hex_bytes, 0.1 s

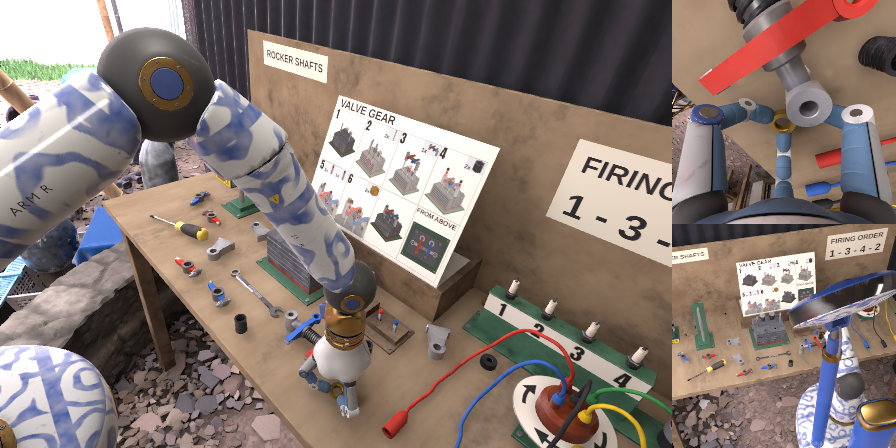R 46 598 383, 1 100 0, 98 -1 -19, 23, tips 0 -20 131, 16 9 131, -17 9 131. Base. Camera 609, 4 54 84, 100 -7 0

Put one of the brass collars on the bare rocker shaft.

80380270D800800800F21800800800800800800800800800800800800
